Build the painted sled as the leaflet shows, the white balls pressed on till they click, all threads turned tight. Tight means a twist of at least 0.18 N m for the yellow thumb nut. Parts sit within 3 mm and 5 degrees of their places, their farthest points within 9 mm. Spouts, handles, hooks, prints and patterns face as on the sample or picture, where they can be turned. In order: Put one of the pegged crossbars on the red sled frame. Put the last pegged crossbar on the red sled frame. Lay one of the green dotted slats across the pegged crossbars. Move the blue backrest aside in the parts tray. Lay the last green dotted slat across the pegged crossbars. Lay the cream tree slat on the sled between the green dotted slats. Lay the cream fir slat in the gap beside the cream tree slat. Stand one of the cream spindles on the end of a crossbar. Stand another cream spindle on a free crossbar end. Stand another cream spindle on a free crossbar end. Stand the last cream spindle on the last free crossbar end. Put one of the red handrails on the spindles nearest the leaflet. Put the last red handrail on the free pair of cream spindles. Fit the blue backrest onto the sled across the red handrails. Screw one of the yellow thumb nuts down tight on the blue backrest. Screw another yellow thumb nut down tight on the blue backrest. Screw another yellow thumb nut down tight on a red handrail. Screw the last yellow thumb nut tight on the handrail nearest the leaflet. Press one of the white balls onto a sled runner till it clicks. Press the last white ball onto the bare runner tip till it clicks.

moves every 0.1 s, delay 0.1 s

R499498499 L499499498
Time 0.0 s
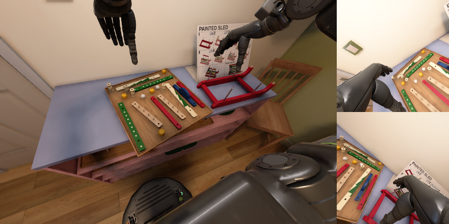C553 R558554355500600500457500590096t515488623i521606624m504606625r487607622l472604602e622526279 L471541335500600500544500410096t515512623i521394624m504394625r487393622l472396602e419512267 E474545

E510499
E535497
L500499499 E565494
E587492
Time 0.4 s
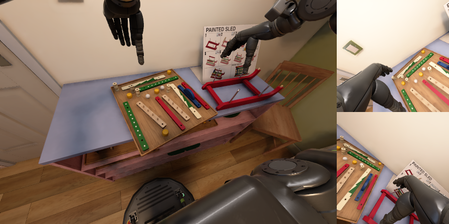C553 R567554350500600500464500593096t515488623i521606624m504606625r487607622l472604602e625526270 L479541336500600500537500407096t515512623i521394624m504394625r487393622l472396602e422512273 E479545

E588492
E566494
hold
R499499499
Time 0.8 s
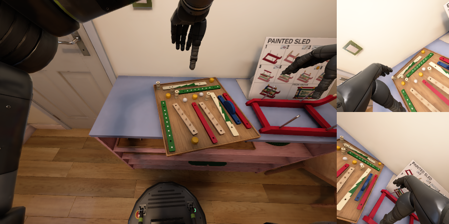C552 R603554320500600500496500600096t515488623i521606624m504606625r487607622l472604602e632526225 L516541336500600500504500400096t515512623i521394624m504394625r487393622l472396602e441512295 E498543

hold
hold
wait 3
R499495498 L499495498e502502501
R499488497501500500500e502498500 L499488497501500500500e505503503
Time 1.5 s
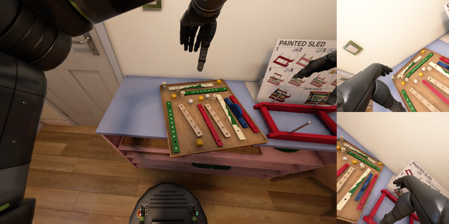C552 R606554317500600500499500600096t515488623i521606624m504606625r487607622l472604602e631527221 L519541335500600500501500400096t515512623i521394624m504394625r487393622l472396602e443512297 E500543

R499480497e503491500 L499480497e507500502
R499474498e502481500 L499474497e508496500
R499470498e500473500 L498471498e509493499
R499472499e499471499 L498473499e509491498
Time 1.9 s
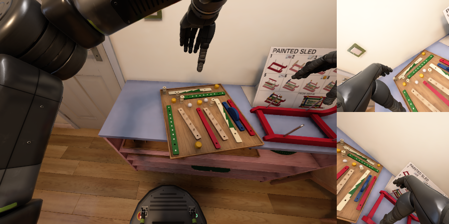C550 R606554320500600501499499600096t515488623i521606624m504606625r487607622l472604602e632529225 L519541338500600501501501400096t515512623i521394624m504394625r487393622l472396602e445519301 E500543

R499475500e499471498 L499475500e508489497
R499478500e499473498 L499478500e507489497
R499478500e499473498 L499479500e507489497
R498477500e499473498 L499479500e507490497
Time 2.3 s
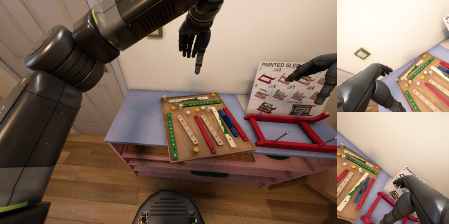C548 R606555325500600500499500600096t515488623i521606624m504606625r487607622l472604602e631528230 L519541344500600501501501400096t515512623i521394624m504394625r487393622l472396602e448526306 E500543

R498477500e499473499 L499478500e509491498
R499482501e500477500 L499483500e508494498
R499490501500500500500e501485500 L498491501e508501500
Re501495501 L499497501499500500500e507507501
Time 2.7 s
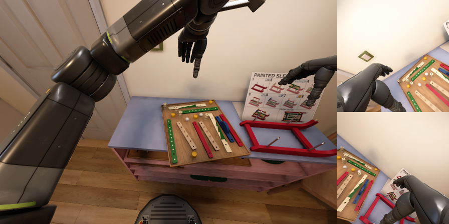C546 R606557330500600501499499600096t515488623i521606624m504606625r487607622l472604602e631527234 L519544349500600500501500400096t515512623i521394624m504394625r487393622l472396602e450533310 E500543

R499500500 L499500500
hold
hold
hold
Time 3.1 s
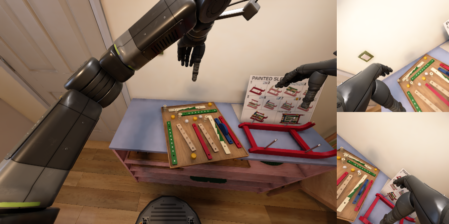C545 R606559331500600500499500600096t515488623i521606624m504606625r487607622l472604602e631528234 L519546350500600499501499400096t515512623i521394624m504394625r487393622l472396602e452537311 E500543

hold
hold
R502499498
R505500497
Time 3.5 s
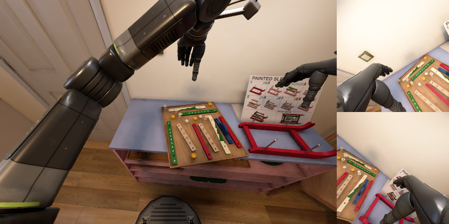C545 R606559331500600500499500600096t515488623i521606624m504606625r487607622l472604602e631527234 L519546350500600499501499400096t515512623i521394624m504394625r487393622l472396602e452537311 E500543

R508500496499500501500e502507498
R510501495499499502500e503510495
R512503494499499503500e504514495
R514504494500498503500e505518494
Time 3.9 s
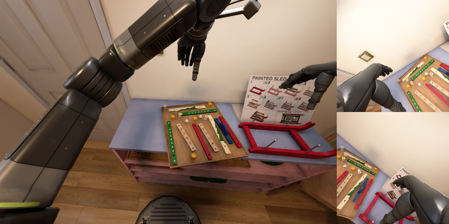C545 R610560330498600499498501600096t515488623i521606624m504606625r487607622l472604602e632530233 L519546350500600499501499400096t515512623i521394624m504394625r487393622l472396602e452537311 E500543

R514505494500497503500e504518497
R513507495499496503500e504520498
R511510496499495504500
R508510498499493504500e504524503
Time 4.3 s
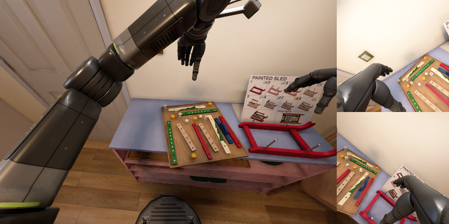C545 R616563328493600498494501600096t515488623i521606624m504606625r487607622l472604602e633538232 L519545350500600500501500400096t515512623i521394624m504394625r487393622l472396602e452537311 E500543

R504511500500491504500e503523507
R500511502500489504500e503523510
R496511505500488504500
R492509508500486503500e501521518
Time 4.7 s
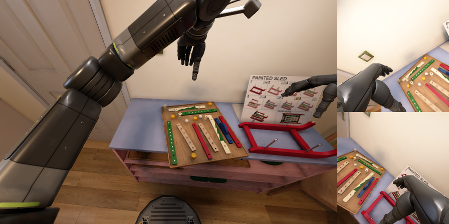C545 R617568328487599497480500598096t515488623i521606624m504606625r487607622l472604602e635548234 L519545350500600500501500400096t515512623i521394624m504394625r487393622l472396602e452537311 E500543

R489508510500485502500
R486504512502484501500e498518524
R483502513502483500500e498504522
R482497513502483499500e496500523
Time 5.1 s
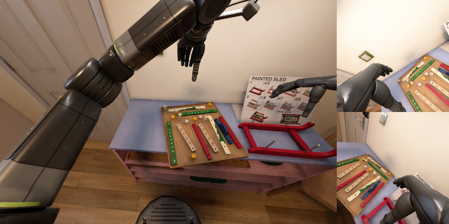C545 R613572333485599495459499591096t515488623i521606624m504606625r487607622l472604602e634557244 L519546350500600499501499400096t515512623i521394624m504394625r487393622l472396602e451537311 E500543

R480494513503483498500e495500525
R480493513503483498500e494499525
R482490512503484497500e494494523
R482488511503485496500e494491520
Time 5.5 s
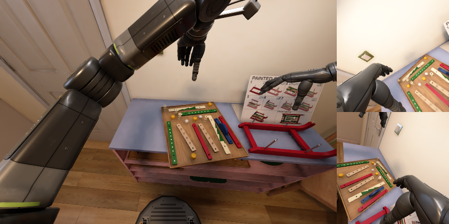C545 R605570339489599495438497578096t515488623i521606624m504606625r487607622l472604602e632557254 L519546350500600499501500400096t515512623i521394624m504394625r487393622l472396602e452537311 E500543

R484488509503487496500e494491518
R486487507503488496500e494492516
R487487506503489496500e494492515
R489489505503491496500e495492512
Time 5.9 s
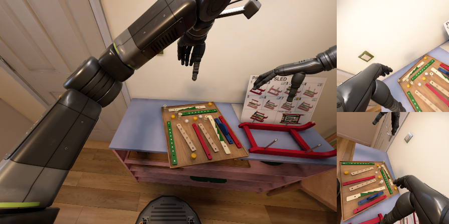C545 R600565343495600497424498565096t515488623i521606624m504606625r487607622l472604602e629553262 L519546350500600500501500400096t515512623i521394624m504394625r487393622l472396602e452537310 E500543

R492491503502494497500e497491507
R494492502501495498500
R496494501501497498500
hold
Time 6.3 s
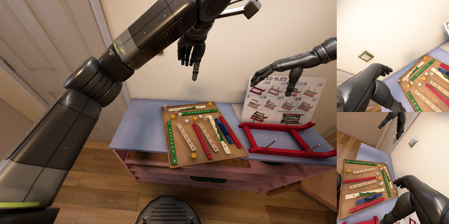C545 R597562345499600499418500557096t515488623i521606624m504606625r487607622l472604602e627549266 L519546350500600499501499400096t515512623i521394624m504394625r487393622l472396602e452537310 E500543

hold
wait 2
R499498498
R498497498
hold
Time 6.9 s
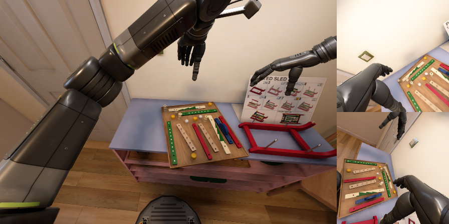C545 R597562345500600500418500557096t515488623i521606624m504606625r487607622l472604602e627549266 L519546350500600499501499400096t515512623i521394624m504394625r487393622l472396602e452537310 E500543

R498498498
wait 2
R499498499
L493499496
L483498491501501500500e481497501
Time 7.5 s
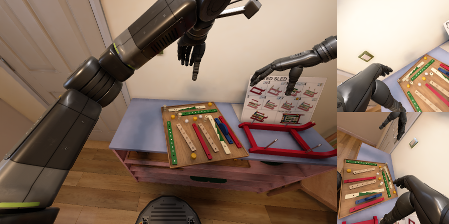C545 R597562344500600500418500557096t515488623i521606624m504606625r487607622l472604602e627549266 L519546350500600499501499400096t515512623i521394624m504394625r487393622l472396602e452537310 E500543

L471498485501502500500e463491500
Re500499499 L460497479500503500500e450486497
L453498476499504500500e442482492
L449496473500505500500e439479486
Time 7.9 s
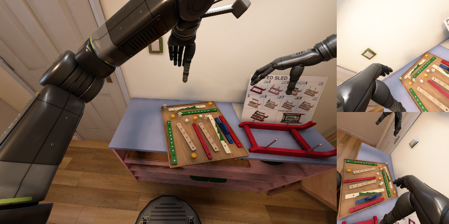C545 R596561344500600500418500557096t515488623i521606624m504606625r487607622l472604602e627549266 L509545344500600500498500400096t515512623i521394624m504394625r487393622l472396602e438534310 E500543

L448499472499506500500e436480479
L449498473499506500500e439480473
L449497473499506500500e442486470
L449498473499506500500e446499471
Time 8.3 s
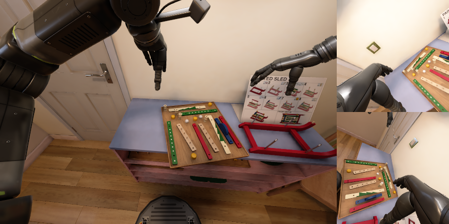C545 R597562344500600500418500557096t515488623i521606624m504606625r487607622l472604602e628549266 L488545334500600501491501400096t515512623i521394624m504394625r487393622l472396602e412526302 E500543

L448498473499506500500
L448498473500505500500
L449498473500505500500
L449498473500505500500
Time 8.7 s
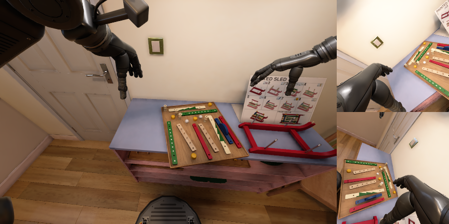C545 R597562345500600500418500557096t515488623i521606624m504606625r487607622l472604602e628549266 L467545323500600500482500402096t515512623i521394624m504394625r487393622l472396602e390528290 E500543

L450498474499505501500
L452498476499505501500
L459498479
L469499484500502500500
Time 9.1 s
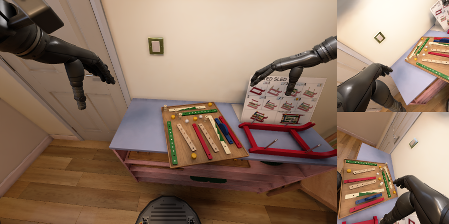C545 R597562345500600500418500557096t515488623i521606624m504606625r487607622l472604602e628549266 L447544312500600500475500403096t515512623i521394624m504394625r487393622l472396602e374536273 E500543

L481499490
L492499496
hold
hold
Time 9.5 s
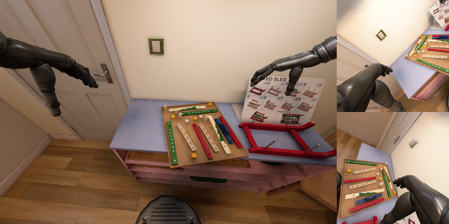C545 R597562345500600500418500557096t515488623i521606624m504606625r487607622l472604602e628549267 L438544308500600501473501404096t515512623i521394624m504394625r487393622l472396602e369539264 E500543

hold
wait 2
L499499499
L498499499
hold
